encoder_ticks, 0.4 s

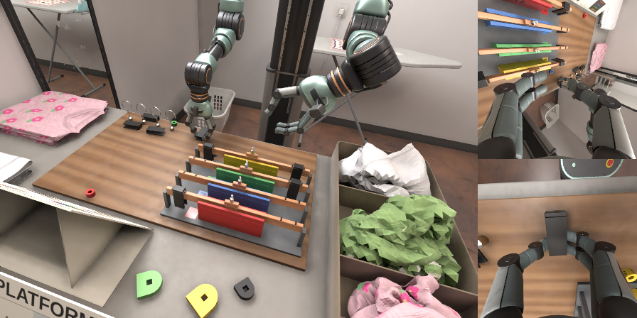R joints 0 0 81 -1 -80 -91, 408 -237 849, 0 0 -100, -2 100 0, 19, tips 0 -18 145, 12 17 146, -12 17 146. L joints 32 -3 67 43 -96 97, 583 48 1082, 0 -71 -71, 0 -71 71, 32, tips 0 25 146, 12 -24 147, -12 -24 147. Torso joints 937. Base. Camera 1125 99 1397, -74 -19 -64, -30 95 6
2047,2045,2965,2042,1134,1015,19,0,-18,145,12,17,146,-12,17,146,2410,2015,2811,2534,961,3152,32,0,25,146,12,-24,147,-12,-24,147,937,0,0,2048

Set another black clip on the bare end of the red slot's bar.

2045,2044,2975,2041,1126,1015,3,0,4,134,12,-1,139,-12,-1,139,2410,2015,2812,2534,961,3153,32,0,25,146,12,-24,147,-12,-24,147,937,0,0,2048
